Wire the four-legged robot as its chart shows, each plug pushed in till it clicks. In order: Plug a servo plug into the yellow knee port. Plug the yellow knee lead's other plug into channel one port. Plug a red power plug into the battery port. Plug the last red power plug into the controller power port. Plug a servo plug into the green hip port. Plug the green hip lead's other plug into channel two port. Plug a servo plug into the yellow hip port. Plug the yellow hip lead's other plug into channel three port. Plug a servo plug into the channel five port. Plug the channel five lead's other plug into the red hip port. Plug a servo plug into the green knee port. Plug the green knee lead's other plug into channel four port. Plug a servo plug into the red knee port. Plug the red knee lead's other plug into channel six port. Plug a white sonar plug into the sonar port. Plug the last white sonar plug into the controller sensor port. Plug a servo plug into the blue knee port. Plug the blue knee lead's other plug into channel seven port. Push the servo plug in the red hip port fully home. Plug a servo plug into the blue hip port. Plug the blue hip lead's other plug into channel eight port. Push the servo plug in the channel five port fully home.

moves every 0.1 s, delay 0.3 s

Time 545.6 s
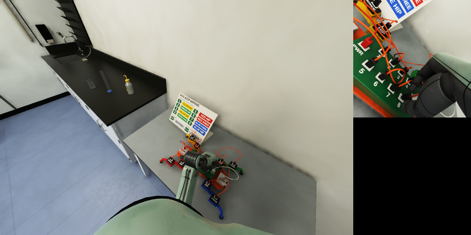C544 R545689329523595479567500575010t520535649i521577650m508552590r486548580e490669241 E476544

Rt500505500i501495500
Rt500505500i501495500
Rt499505500i500495500
Rt500502499i500498499m500500499
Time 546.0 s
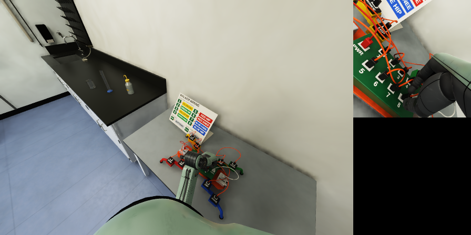C544 R545689329523595479567500575002t520541649i521572650m508552590r486548580e490669241 E476544

Rt501512496i502488496m500500497r500500498
Rt502521492i503479492m500499496r500500496
Rt502525491i504475491m500500496
Rt503525491m500500496r500500496
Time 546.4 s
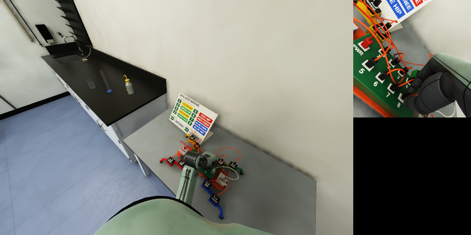C544 R545689329523595479567500575000t519543649i522569650m508552590r486548580e490669241 E476544

Rm500500496r500500497
Ri502476490m500500496r500500497
Ri502475489m501500496r500501497
hold
